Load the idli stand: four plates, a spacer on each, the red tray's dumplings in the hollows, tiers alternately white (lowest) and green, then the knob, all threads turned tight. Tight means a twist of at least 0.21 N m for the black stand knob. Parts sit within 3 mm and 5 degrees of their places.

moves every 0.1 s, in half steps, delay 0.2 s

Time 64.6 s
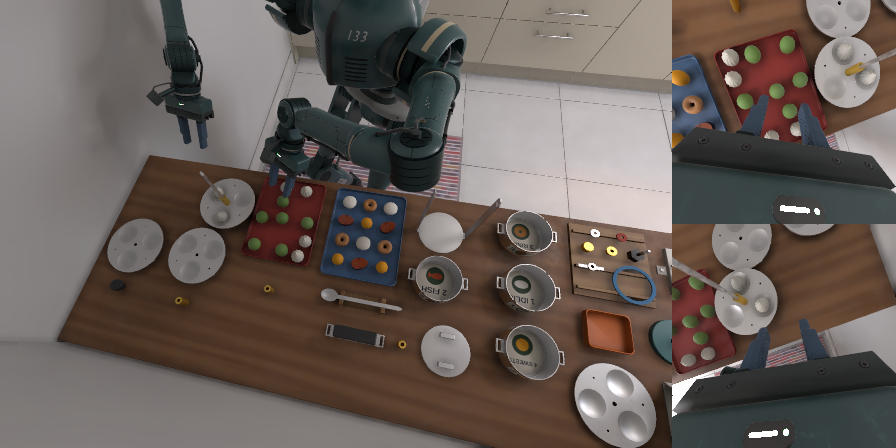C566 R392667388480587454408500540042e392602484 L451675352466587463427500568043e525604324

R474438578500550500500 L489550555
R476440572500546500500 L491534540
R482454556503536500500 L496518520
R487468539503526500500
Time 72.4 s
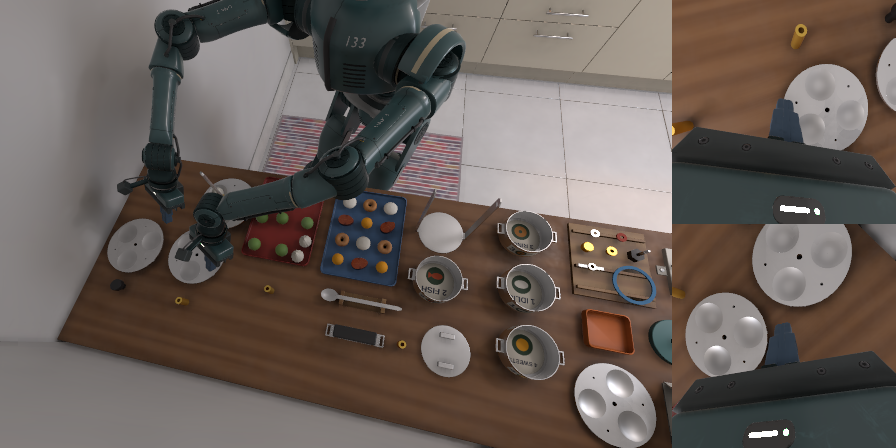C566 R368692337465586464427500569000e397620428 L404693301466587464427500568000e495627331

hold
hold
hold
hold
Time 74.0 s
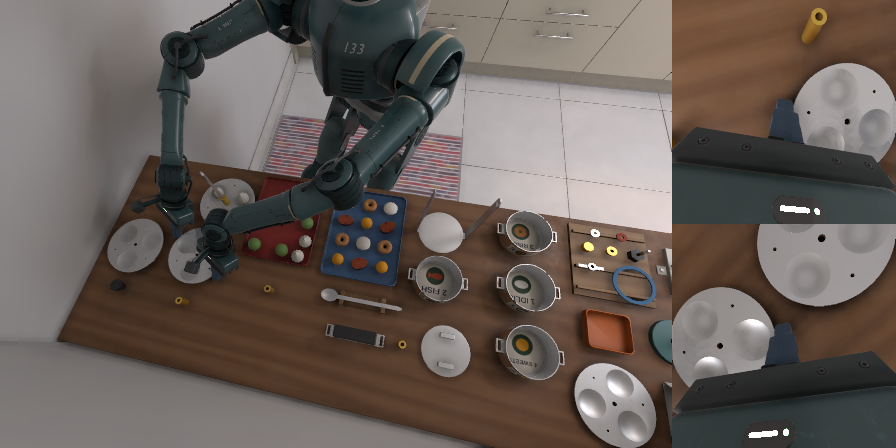C566 R370704332465586464427500568000e399627421 L404704299466587464427500568000e493633331

R512480489 L489482512
R512458489 L491458513
R514426491 L491426513
R515406492 L491406513
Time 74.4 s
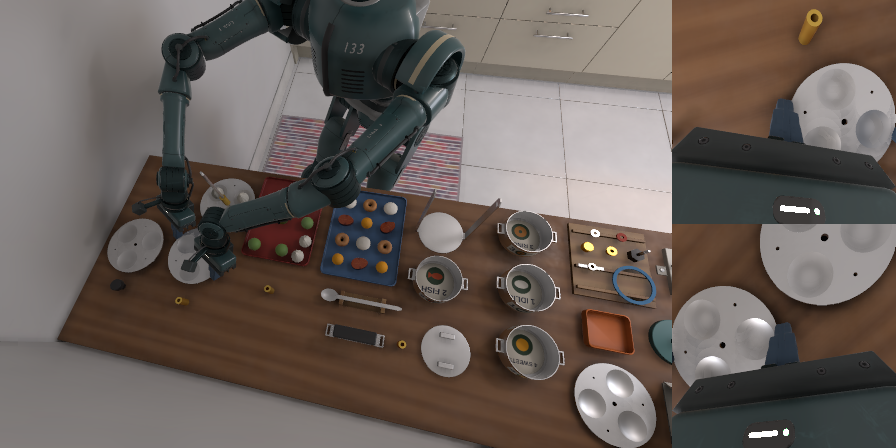C566 R371703332464586465428498569000e399627420 L403703300467587463426501567000e492633332

R514394491 L491396513
R514390491 L491392513
R514386491 L491386513
R514388491498496496500e509446505 L492388515503504503500
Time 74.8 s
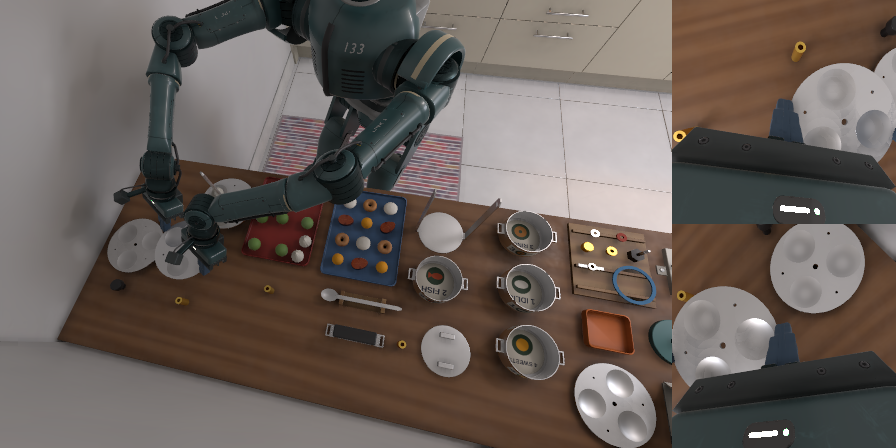C566 R371686332463586465428498569000e398617423 L403686300467587462426501567000e494623330

R514388491 L492388515
R517388493 L494390516
R526396510 L504396532
R536404529 L515406553
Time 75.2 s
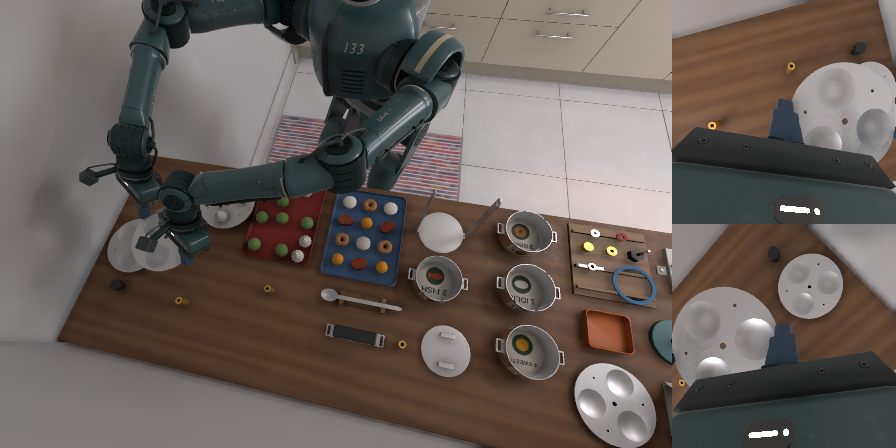C566 R371662331464587466428498569000e399606425 L403662299467587462426501567000e495612330

R554432553497496497500 L532434576
R566464571 L541466592e549452484
R572486579 L549488602503502503500
R572494582e484474582 L551496606
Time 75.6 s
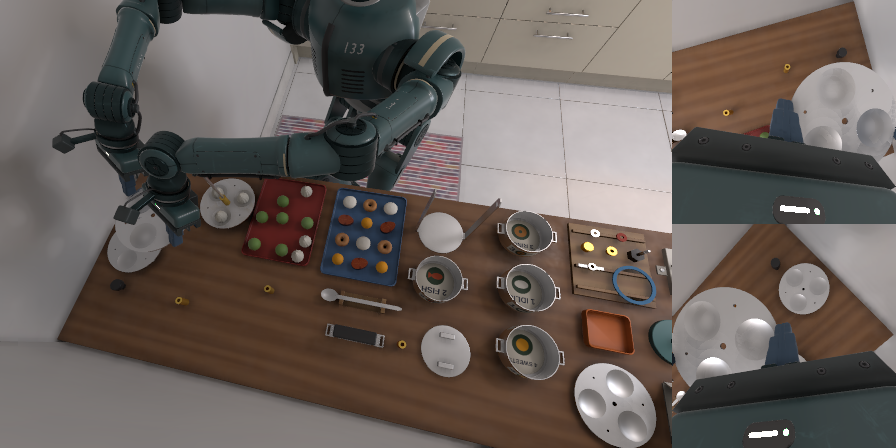C566 R375644339464587466428497569000e398596433 L408644307467587462426501567000e501601329

R573498583497494495500e488478580 L552498607503502503500
R573498583 L552498604503502503500
R575500584 L552500607
R573498583 L551500606503502503500
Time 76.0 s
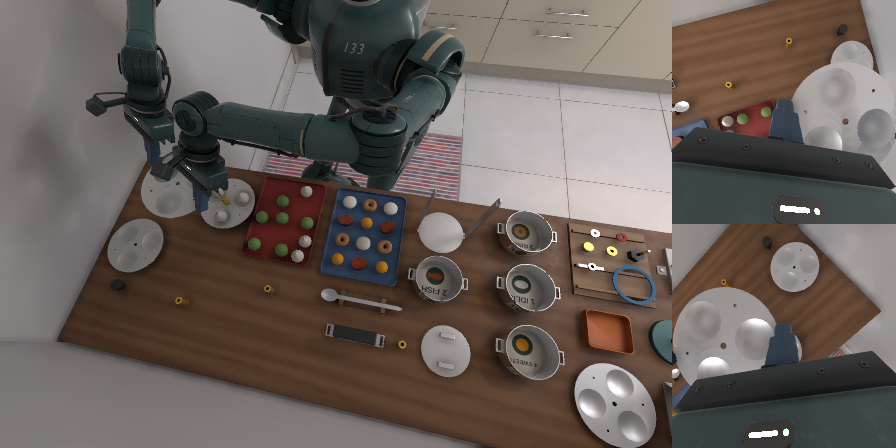C566 R387643357464586465428498569000e395590451 L420643326467586462426502567000e510594327

R573500583 L551500606
R572504582498494496500e501498565 L551502603
R566518574 L546516596
R556532560 L535530581505502504500
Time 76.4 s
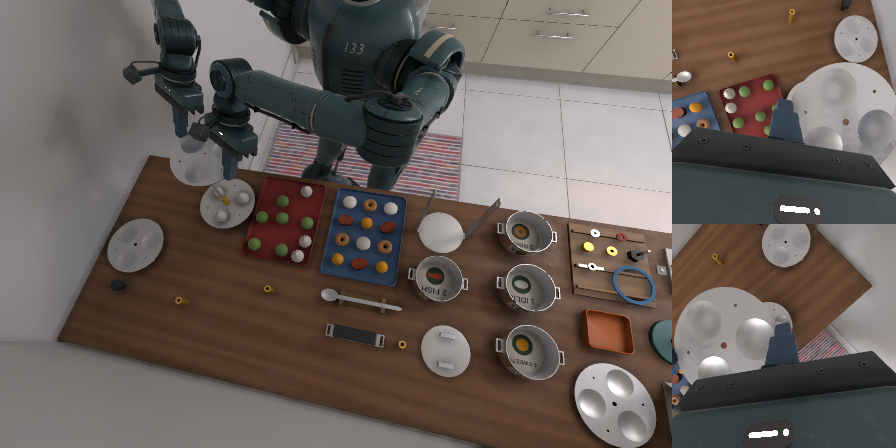C566 R400643376464586465428498569000e394590467 L432643345468586461425502566000e513589327

R539540534 L516538554
R523536510 L502536528
R515522495 L494522516
hold
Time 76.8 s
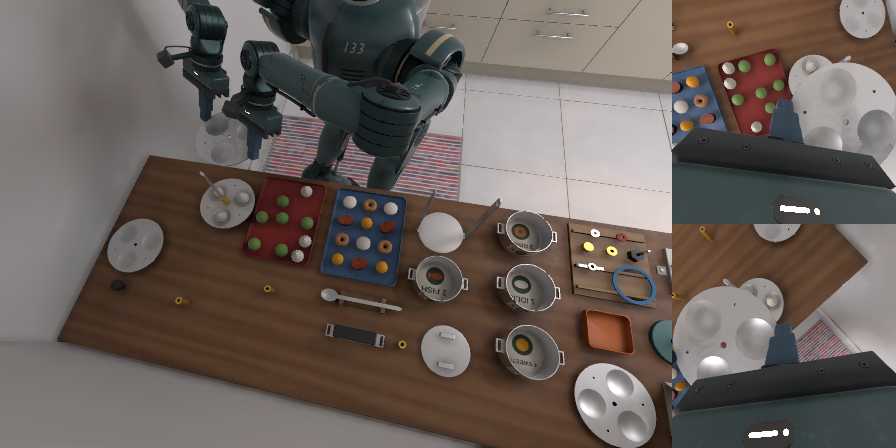C566 R409648390464586465427497568000e393592476 L441648359469587461425502566000e512587329

L491498513
R512500492
hold
R509500489 L488496508
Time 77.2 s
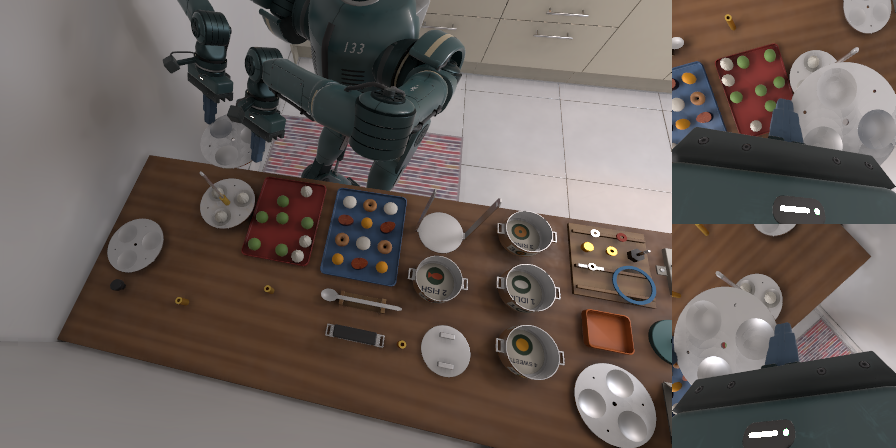C566 R409651391464587465427497568000e393593475 L442652360469587461425503566000e511588329

R499500477 L474496496
R482500460 L459496480
R461500439e498500472 L439496460
R447500424e497500460 L426494445e490516496
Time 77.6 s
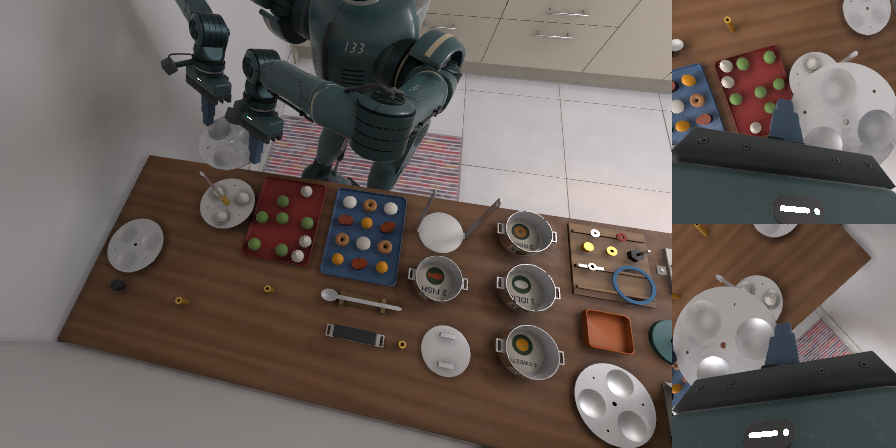C566 R407652389464587465427497568000e393593475 L440652358469587461425503566000e511589329

R445498420e496504454 L422494440e484516500
R448500425e497506452 L426496445
R467508444 L444506464
R486516464 L465514485
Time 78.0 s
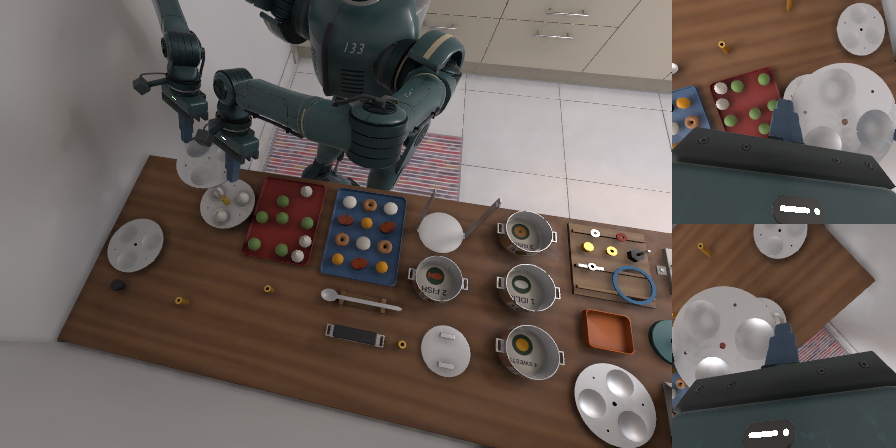C566 R394652375465587465427498568000e392593467 L427651344469587461425502566000e509592328

R502520480 L480518501
R509518487 L486518509
R512510489 L489512512
hold
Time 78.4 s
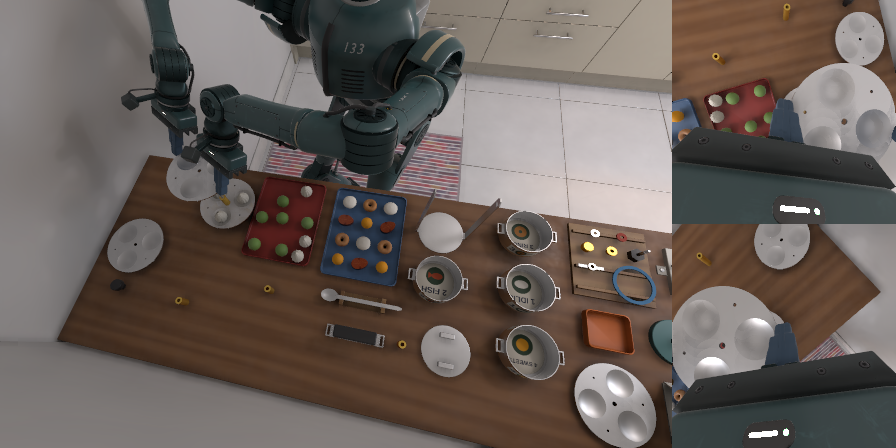C566 R389656370465587465427498568000e391595462 L422655339469587461425502566000e506595328

R512500492
hold
hold
R514502491 L492502512
R512506489 L492506512
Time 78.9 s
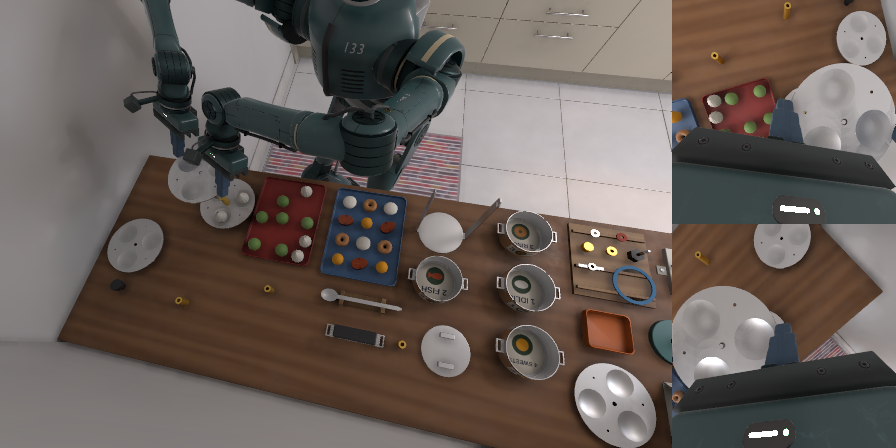C566 R389657370465587465427498568000e391596462 L422656339469587461425502566000e506596328

R512508489 L491510511
R514506491 L491508511
R514504491 L491506511
R514504491
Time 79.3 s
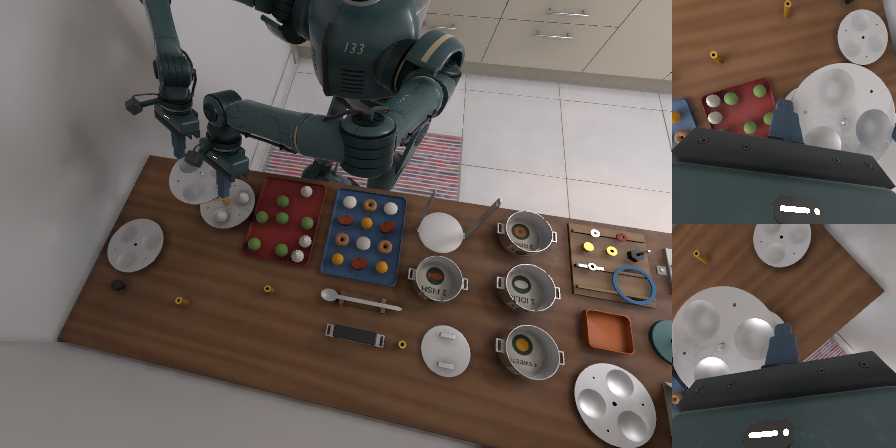C566 R389659370465587465427498568000e391597461 L422657339469587461425502566000e506597328

R514504491497496497500 L491504513
hold
hold
R509504489 L488506511
R506504487 L485506508
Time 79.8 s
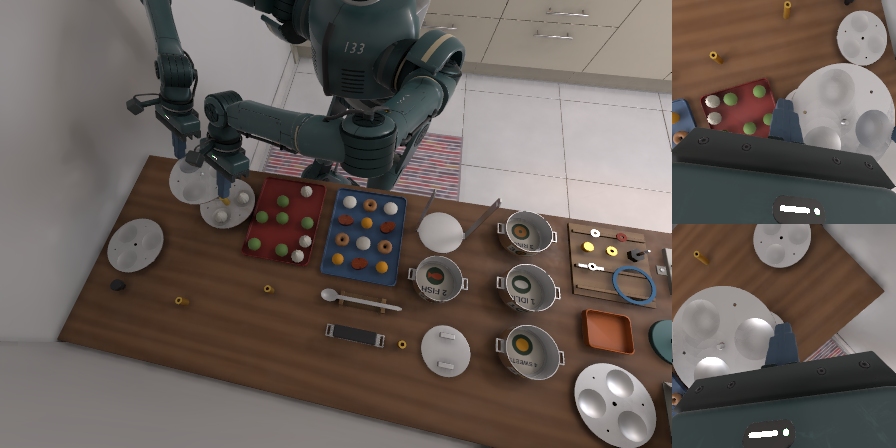C566 R389659370464586465427497568000e391597461 L422657339468586461425502566000e506597327

hold
hold
R514506491 L492506512
R518506495 L495506514
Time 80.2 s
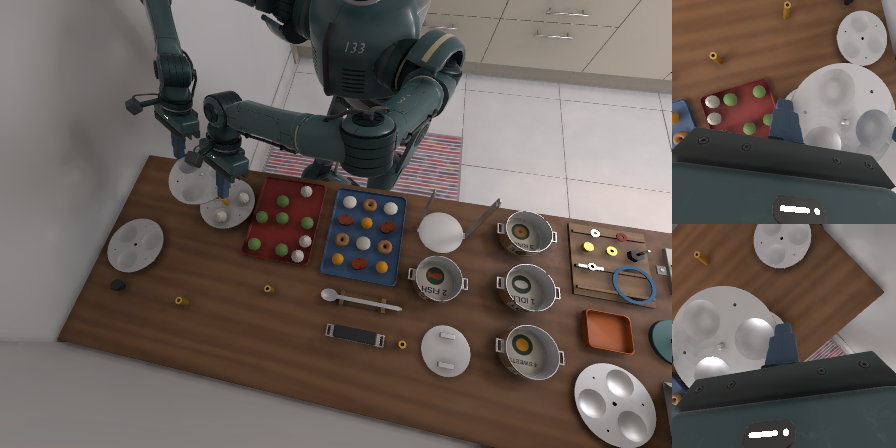C566 R389658370464587465427498568000e391597461 L422657339468586461425502566000e505597328

R517506493 L495504514
hold
R512500489 L491500511
R509496489 L486498509
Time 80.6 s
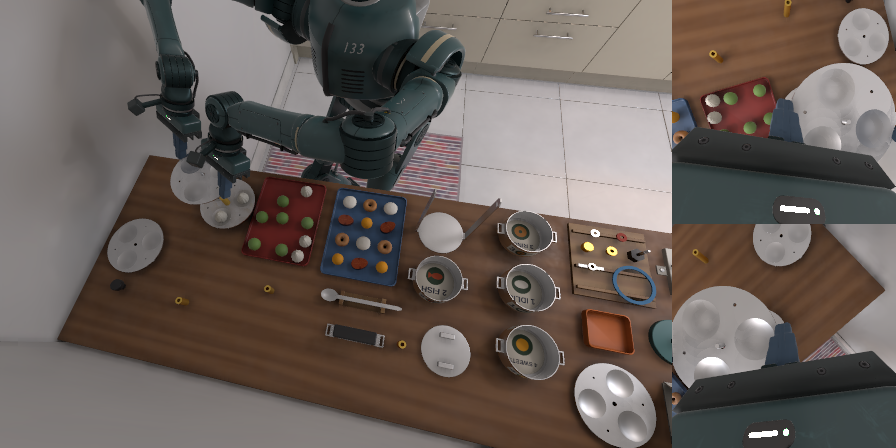C566 R390660370464587465427497568000e391597461 L422658339468587461425502566000e506597327

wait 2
R512498489
hold
R512500489 L489500512
R512512489 L489512512
R514528491 L491528513
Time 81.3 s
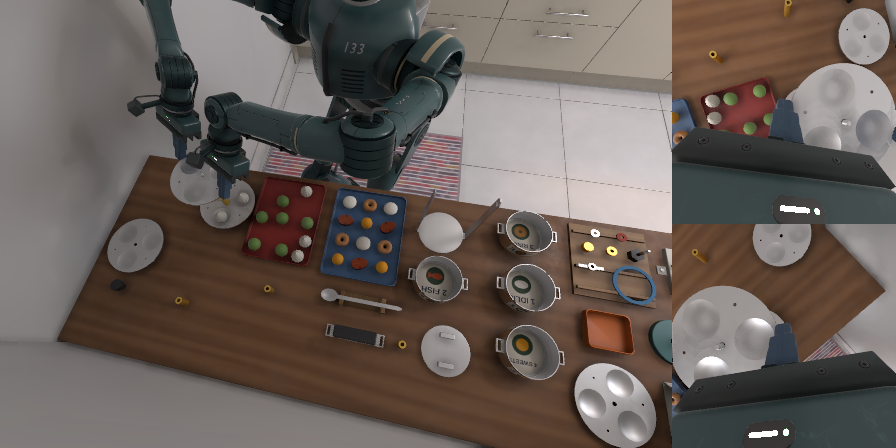C566 R390660370465587465427497568000e391597461 L422658339469587461425502566000e506597327

R514548491 L491548513
R514562491e495520485 L492562512
R514576491e493526481 L491576511
R514584491e492532479 L489586512
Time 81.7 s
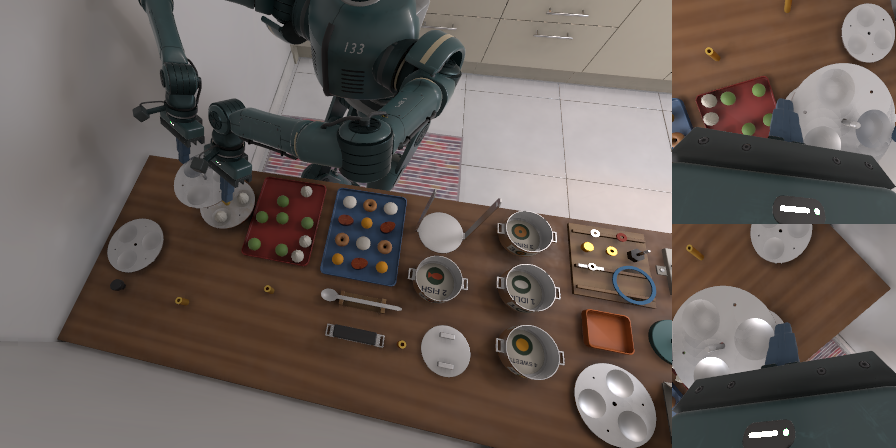C566 R390665370464587465427497568000e390599460 L422664339469587461425502566000e505600327

R511578491 L489578512
R512562489 L491564513
R514546491 L489546512
R512534492 L491534511
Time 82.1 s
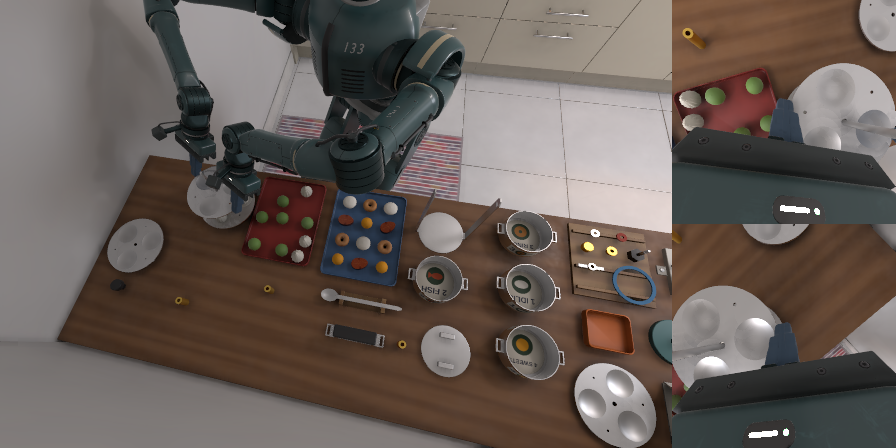C566 R390682370465587465427498568000e388606456 L422681339469587461425502566000e502608326

R507516495 L496514507e501504498
R500504500 L503504503e511494494
R495500506497498497500 L508500494
R488496514 L513498488
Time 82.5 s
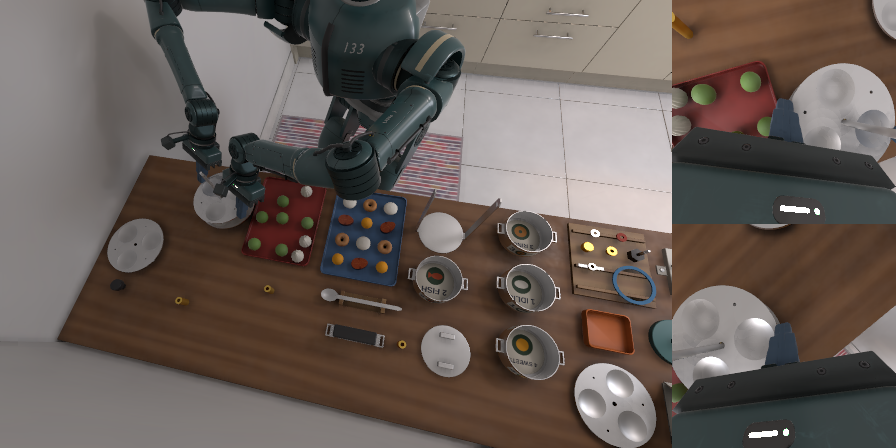C566 R390689370465587464426498568000e387610455 L422688339468587462425502566000e501612326

R487482518 L521482489
R492464522 L524464491
R501438533e506468545 L532442494499496502500
R506420542500502500500 L539434486497488503536
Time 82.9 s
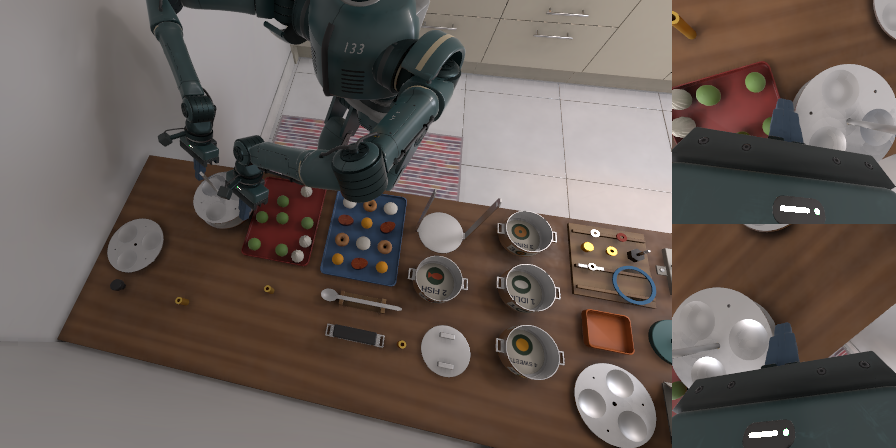C566 R388688372466587463426499567000e387610459 L425687337467587463426500567000e504611324

R501414554500506500500 L537460452493474505500
R493416563501512498500 L527500412489460506500
R483418568501514498500 L520524390488454508500e507514492
R481422571500516500500 L518528388485454508500
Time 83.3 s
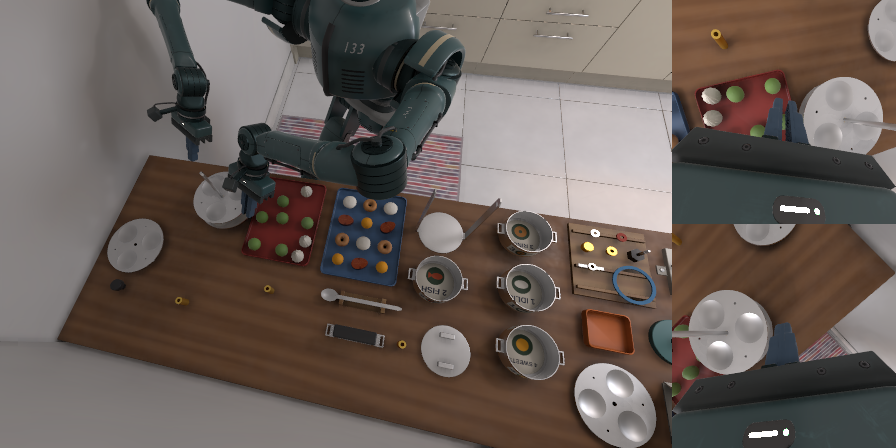C566 R388673381465586463427500568000e388603471 L432676333468585458420500560011e511604321

R480424568500516500500e519494570 L520528392485454505500
R481428564500516500500 L520530392485454505500
R485446548503512500500 L519526397485456502500
R489466533503508500500 L519526405486460501500
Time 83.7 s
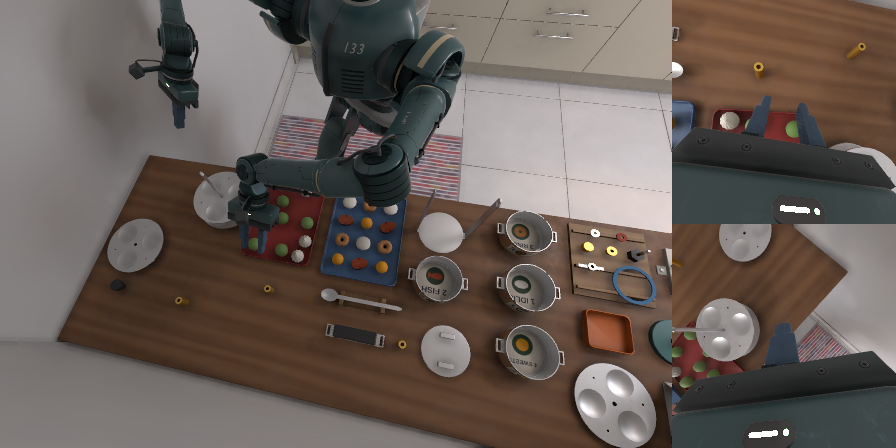C566 R384656396462586467435500576000e392602488 L436681309482578441404500530036e512608320

R493482517 L514520427489468501500
R498494506500502500500 L510514453492480501500
L504506477496490502500
hold
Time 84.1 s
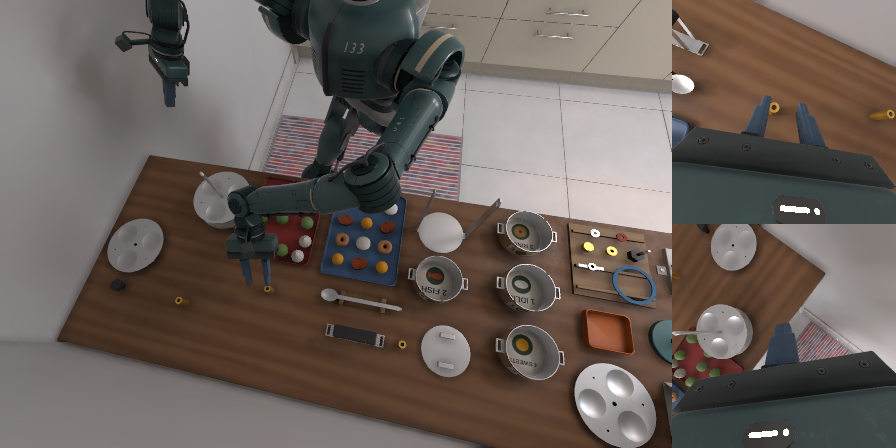C566 R382647403460587470440499580000e394603494 L440687289499572431400500501036e508615320

L499498502500500500500
hold
L500502500
L506514502
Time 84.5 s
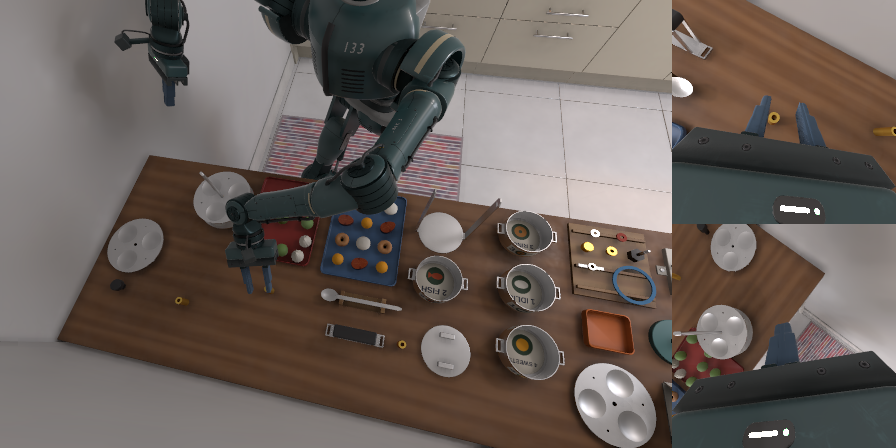C566 R382647403460587470440500580000e394603494 L441687287502571429400500497036e507616321

L509530505
L509546505
L507556504
L505550504
